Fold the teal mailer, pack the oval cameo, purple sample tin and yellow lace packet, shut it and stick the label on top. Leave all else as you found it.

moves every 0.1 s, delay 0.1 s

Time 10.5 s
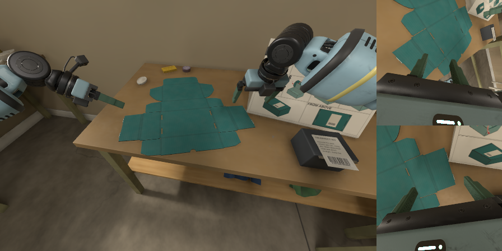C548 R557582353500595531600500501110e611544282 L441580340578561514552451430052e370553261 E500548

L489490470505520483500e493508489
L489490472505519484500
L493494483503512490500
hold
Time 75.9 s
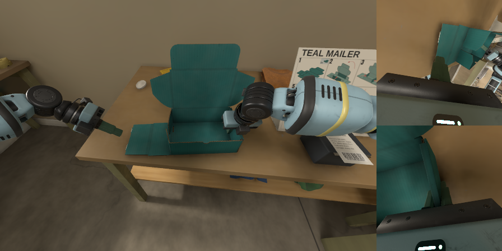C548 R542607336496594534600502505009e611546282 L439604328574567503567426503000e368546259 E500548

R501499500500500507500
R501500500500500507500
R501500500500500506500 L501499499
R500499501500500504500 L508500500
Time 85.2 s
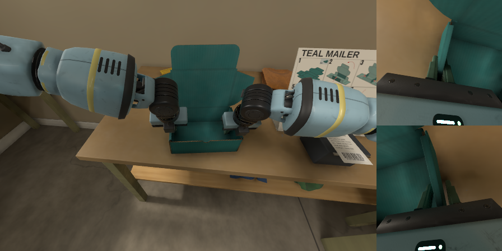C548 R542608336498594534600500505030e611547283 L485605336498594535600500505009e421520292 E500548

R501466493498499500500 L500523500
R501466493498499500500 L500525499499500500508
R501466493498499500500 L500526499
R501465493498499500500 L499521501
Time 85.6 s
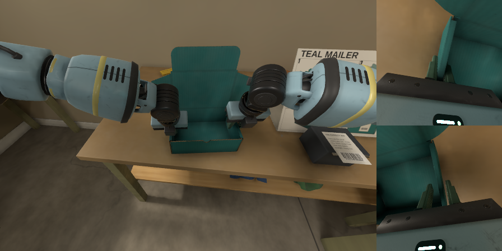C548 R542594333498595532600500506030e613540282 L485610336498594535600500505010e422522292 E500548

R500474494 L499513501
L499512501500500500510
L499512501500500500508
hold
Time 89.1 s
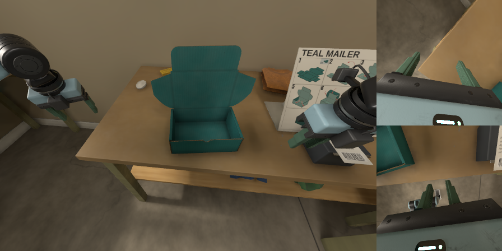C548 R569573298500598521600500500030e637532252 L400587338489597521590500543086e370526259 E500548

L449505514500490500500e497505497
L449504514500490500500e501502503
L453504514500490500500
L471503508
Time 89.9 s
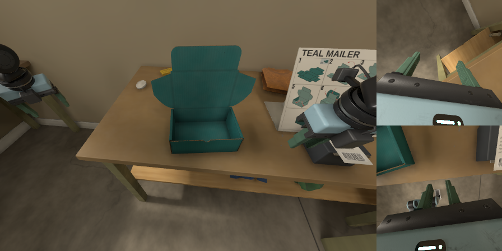C548 R569573298500598521600500500030e637532253 L373590346485597519580500560086e370529259 E500548

B500502497
B500506493
B499510488
B499514483
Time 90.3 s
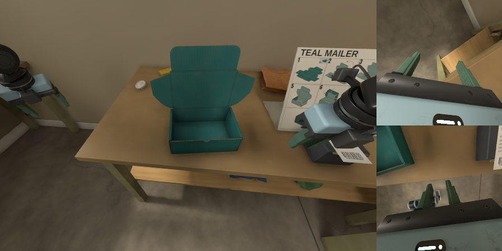C548 R569574298500598521600500500030e637532253 L373590346485597519580500560086e370529259 E500548

B499517478
B499521474
B499524470
B499527466
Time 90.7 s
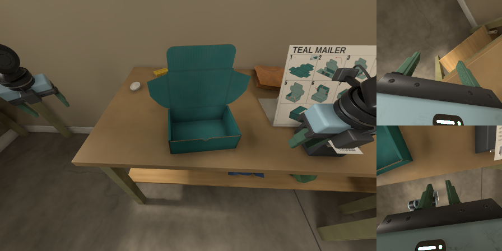C548 R569574298500598521600500500030e637532252 L373590346485597519580500560086e370529259 E500548

B499530463
B500532460
B500534457
B499536455
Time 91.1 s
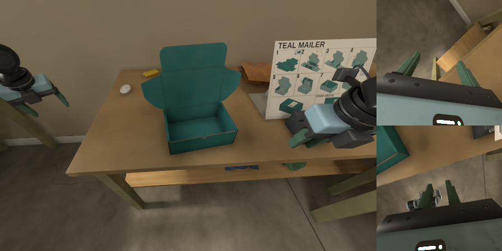C548 R569573298500598521600500500030e637532253 L373590346485597519580500560086e370529260 E500548

B499537453
B499537453
B499538452
B499538452
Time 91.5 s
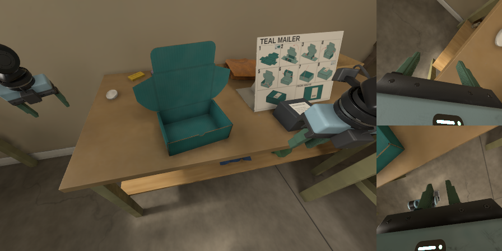C548 R569573298500598521600500500030e637532253 L373590346485597519580500560086e370529260 E500548

B499538453
B499537455
B500535456
B500533458
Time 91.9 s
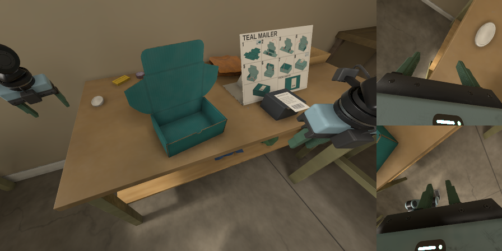C548 R569573298500598521600500500030e637532253 L373590346485597519580500560086e370529260 E500548

B499531460
B499529464
B499526467
B499523471
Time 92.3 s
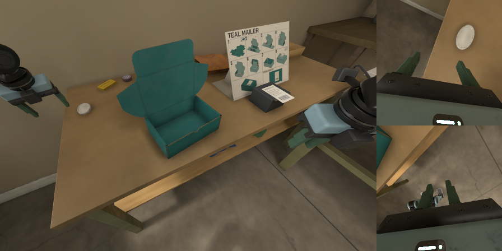C548 R569573298500598521600500500030e637532251 L373590346485597519580500560086e370529261 E500548

B499519475
B499516480
B499512485
B500508490
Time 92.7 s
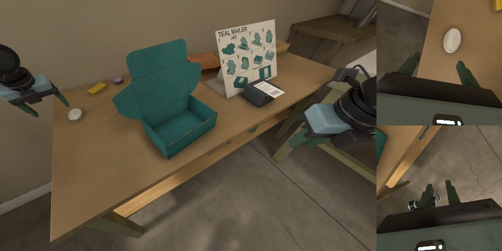C548 R569573298500598521600500500030e637532252 L373590346485597519580500560086e370529259 E500548

B500504495
hold
hold
hold
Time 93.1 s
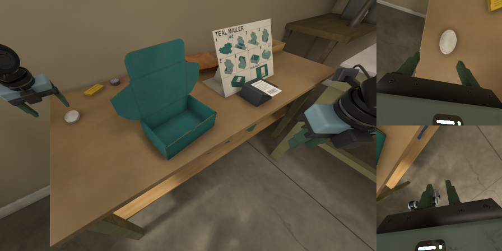C548 R569573298500598521600500500030e637532252 L373590346485597519580500560086e370529259 E500548

hold
hold
L499509508
L498519517500500500497
L498523521
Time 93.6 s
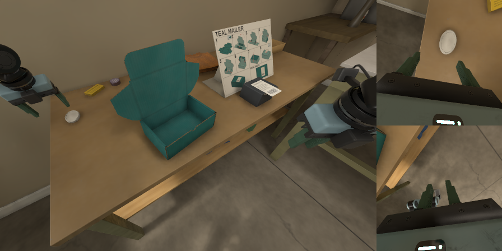C548 R569573298500598521600500500030e637532253 L373593348485597519580500560084e372530263 E500548

L498522520
L498521520
L497521518500499499500
L498519511
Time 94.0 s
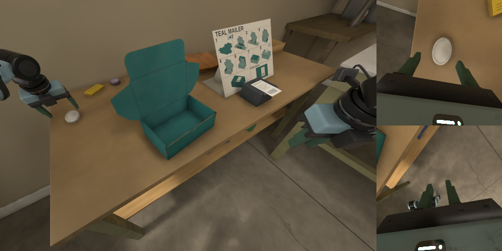C548 R569573298500598521600500500030e637532253 L372601356485597519580500560083e377534270 E500548

L499517504501500500497
L500515501
L500515500
L501509500
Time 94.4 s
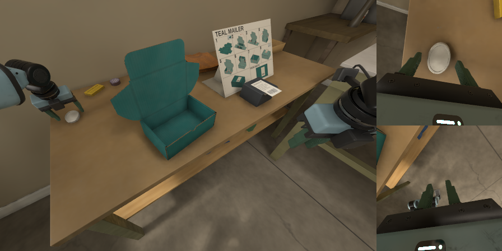C548 R569573298500598521600500500030e637532253 L371610359486597520580500560080e380540273 E500548

hold
hold
L500500500500500500497
L500500500500500500496
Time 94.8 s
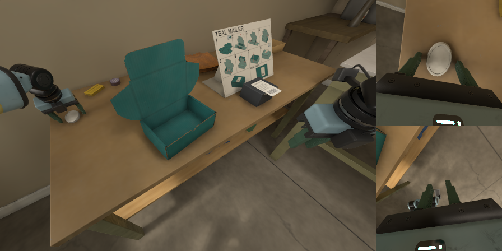C548 R569573298500598521600500500030e637532252 L371611359486597520580500560080e380540273 E500548

L500500500500500500497
hold
L500500500500500500497
hold
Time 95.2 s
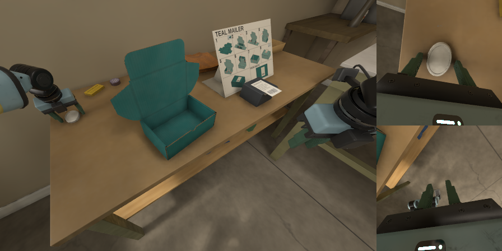C548 R569573298500598521600500500030e637532252 L371611359486597520580500560074e380540273 E500548

L500500500499500500497
hold
L500500500500500500497
hold
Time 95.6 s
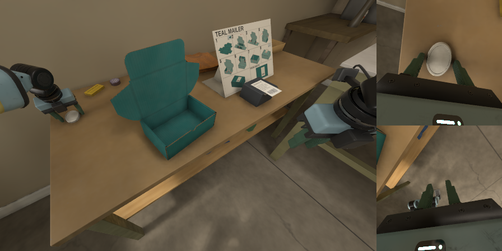C548 R569573298500598521600500500030e637532252 L371611359486597519580500560068e381540273 E500548

L499500500500500500497
Le501497500
L500500500500500500497
hold
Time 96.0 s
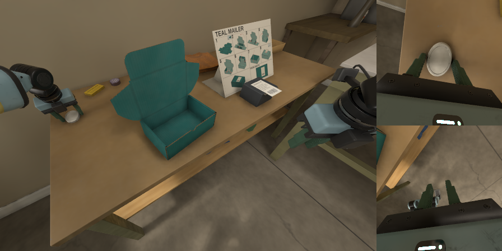C548 R569573298500598520600500500030e637532252 L371611359486597519580500560059e381539273 E500548

L500500500500500500497
hold
L500500500500500500497
hold
hold
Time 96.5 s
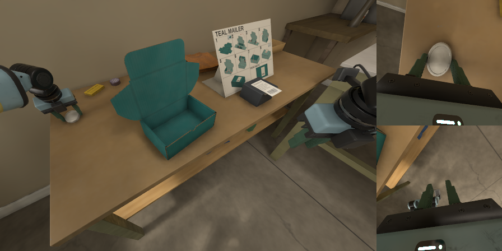C548 R569573298500598521600500500030e637532252 L371611359486597519580500560055e381539273 E500548

hold
L500491500
L500480500
L500471500
L501467500
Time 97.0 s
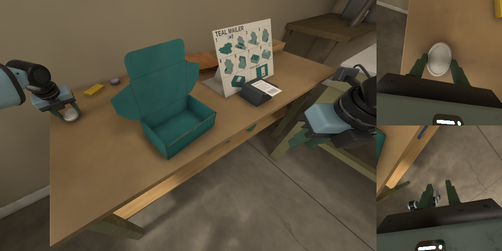C548 R569573298500598521600500500030e637532252 L371605359486597519580500560055e380536272 E500548

Re500500500 L501465500e500483497
L502468497e499482496
L514478486500499500500
L528489473
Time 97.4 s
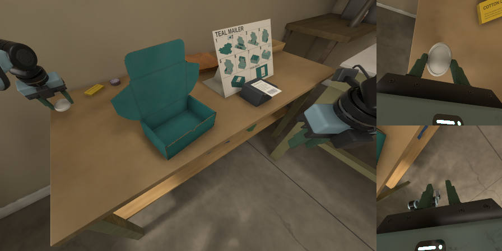C548 R569574298500598520600500500030e637533252 L372593358486597519580500560055e380531271 E500548

L535493467500498500500
L537495465500498500500
L538495464500498500500
L538495463500498500500e491493485
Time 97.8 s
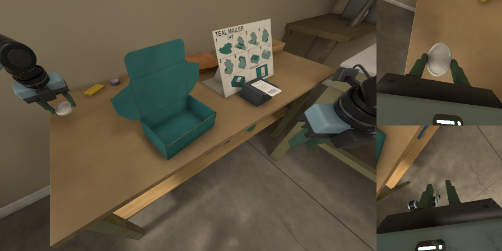C548 R569573298500598520600500500030e637532253 L386589345485597519578500562055e372527262 E500548

L539495463499498500500e493496488
L539495463499498500500e494503492
L538495464500498500500
L538495465500498499500
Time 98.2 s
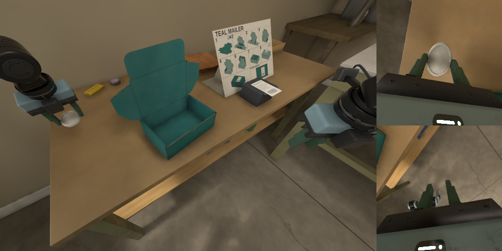C548 R569573298500598521600500500030e637532253 L405586328484597519576500565055e368526255 E500548

L540495465499498499500
L541496466499498500500
L542496468e511489512
L543497471500499500500e515486516
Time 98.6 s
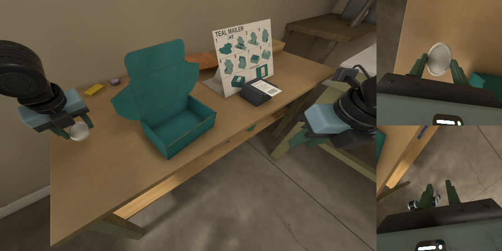C548 R569574298500598520600500500030e637532253 L422584313484597518574500567055e370523258 E500548

L545497473e520487521
L547498476e525486525
L547499482e530487528
L546499489e534486528
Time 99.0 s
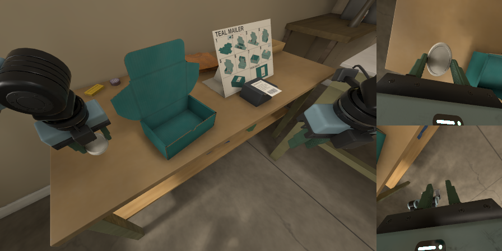C548 R569574298500598520600499500030e637533253 L439583303483597518574500567055e378519265 E500548

L543499499
L541499511
L539501523
L538501531
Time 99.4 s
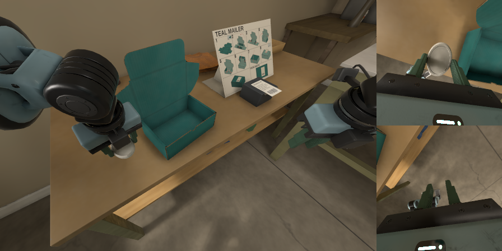C548 R569573298500598521600499500030e637532253 L458582302483597518574500567055e394514278 E500548

L537501536500500499500e539502520
L536501538e538502517
L536501539e540505516
L535501538e540507514
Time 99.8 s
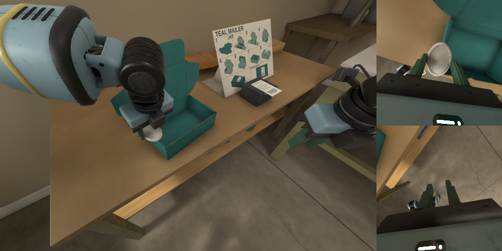C548 R569573298500598521600499500030e637532253 L475583317483597517574500568055e411515287 E500548

L523501526
L508500510
L500499502
hold
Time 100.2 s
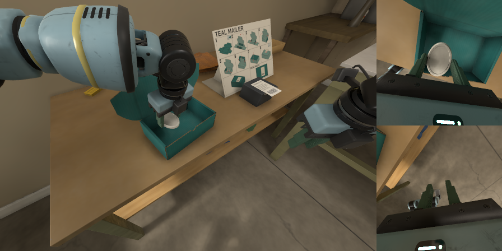C548 R569574298500598520600500500030e637532252 L485584328483597518574500568055e423517291 E500548

L500501500
L500510502
L501521504
L501531503500501500500
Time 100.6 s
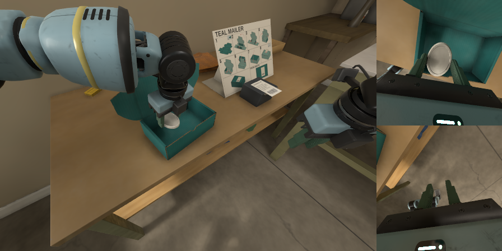C548 R569574298500598521600500500030e637533253 L485585328484597518574500567055e423518291 E500548

L501536501e503517505
L500538500e505517505
L500537500e503517504
L500527500
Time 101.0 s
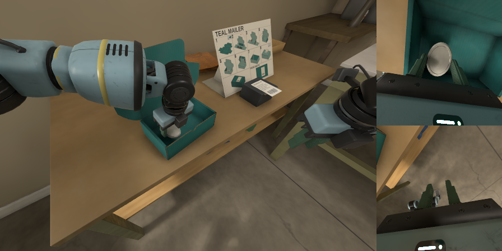C548 R569574298500598521600500500030e637532253 L485600329484597518574500567055e424526293 E500548

L500516500
L500508501
L500508500500500500513
L500505500
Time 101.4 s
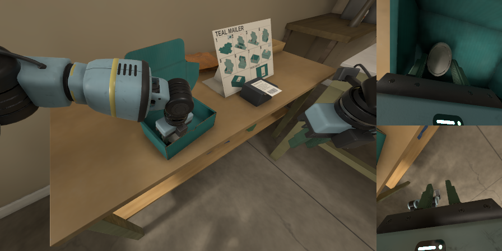C548 R569573298500598521600500500030e637532252 L485608329484597518574500567055e425530294 E500548

hold
hold
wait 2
L500477500
L499455499
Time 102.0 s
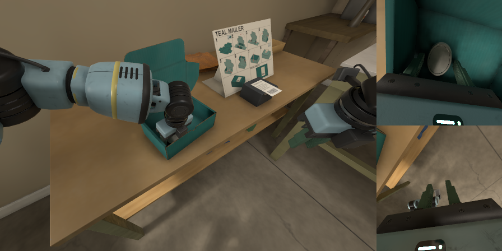C548 R569573298500598521600500500030e637532253 L485610329484597518574500567068e425531294 E500548

L497448497e494471493
L495455493500500500503e491474492
L488464487e485479491
L480475480499500500506e477483489
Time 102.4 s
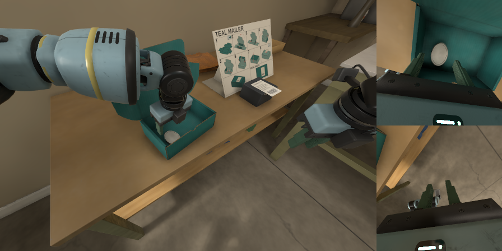C548 R569574298500598521600500500030e637533253 L484590328484597519574499567070e422520292 E500548

L473486472
L468493466500500500504
L464498463
L463500463500499500505
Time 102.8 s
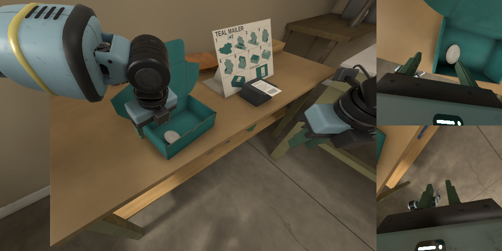C548 R569573298500598521600500500030e637533252 L471582314484597518575499567080e404514284 E500548

L462500466e461498477
L460501472500500501500e461498474
L456502483
L453503493
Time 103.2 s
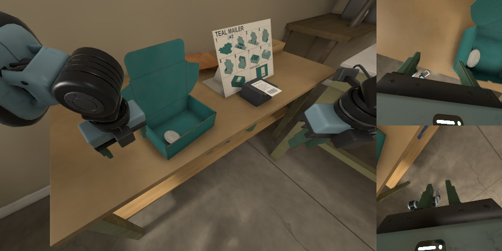C548 R569573298500598521600500500030e637532252 L456582301484597519574499567085e391514276 E500548

L451503503500501501500
L449503510
L449503513501500502500
L449503514
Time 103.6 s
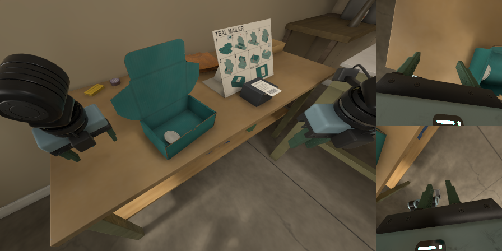C548 R569573298500598521600500500030e637532252 L432584302484597519575499566085e370523258 E500548

L448503514501501501500
L447503514501501501500
L448503514
L449503514501500502500
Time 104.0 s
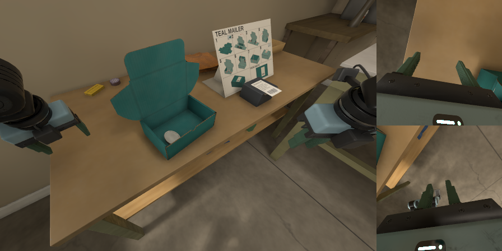C548 R569573298500598521600500500030e637532253 L410585308483596521576499565085e361531244 E500548

L449503514501501502500
L448503514501501501500
L448503514502501501500
L449503514
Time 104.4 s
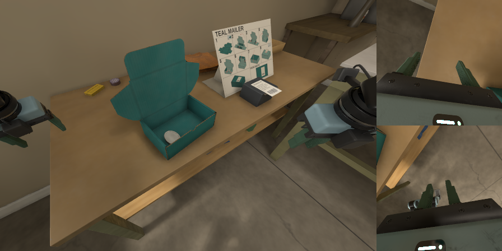C548 R569573298500598521600500500030e637532252 L390586313482596522576500565085e358535236 E500548

L449503514
L449503514501501501500
L448503514e500499497
L449503514502500501500
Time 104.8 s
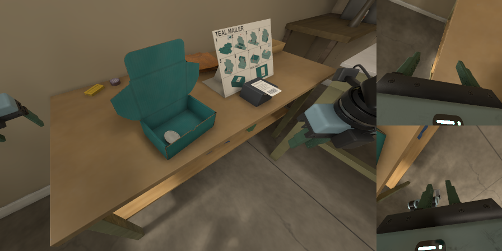C548 R569573298500598521600500500030e637532252 L364588320481595524577500563085e357538232 E500548

L449503515502500502500
L449504515501501502500
L450503515501501501500
Re500500499 L453503514501501501500e505496516
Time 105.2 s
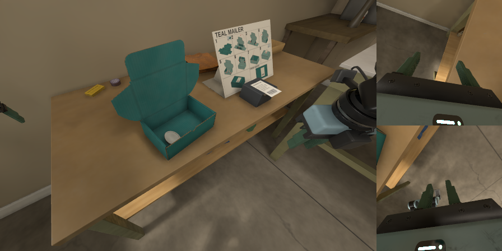C548 R569574298500598521600500500030e637533253 L341590326479594526578500563085e358538236 E500548

L472501509e504497512
L491499504e502499504
Le501498500
hold
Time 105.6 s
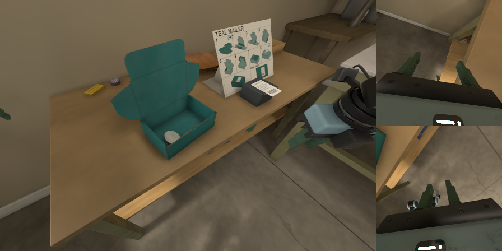C548 R569573298500598521600500500030e637532252 L330590329479594526578500562085e359536239 E500548

hold
B501500499
B506500491
B515499477
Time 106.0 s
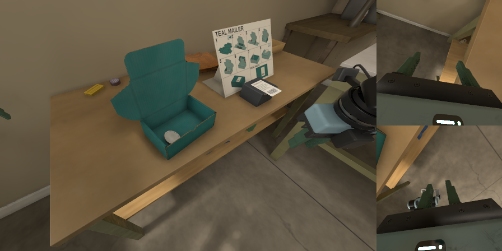C548 R569573298500598521600500500030e637532253 L331590329479594527578500562085e359536239 E500548

L501501502500500500500 B526499461
B536499447
B543498438
B546497433
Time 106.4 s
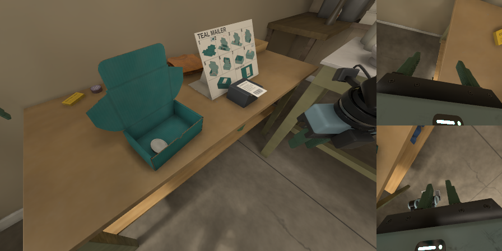C548 R569573298500598521600500500030e637532253 L331590329479594527578500562085e359536239 E500548

B545497432
B542497436
B537498445
B529499457
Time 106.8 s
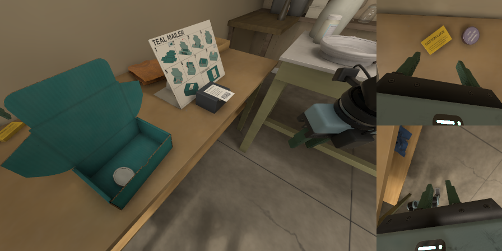C548 R569573298500598520600500500030e638532251 L331590329479594527578500562085e360536243 E500548

B519500471
B508500487
hold
hold
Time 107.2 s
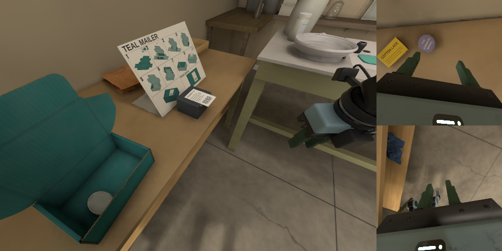C549 R569574298500598520600500500030e637532252 L331590328479594526578500563085e359536238 E500548

hold
hold
hold
hold
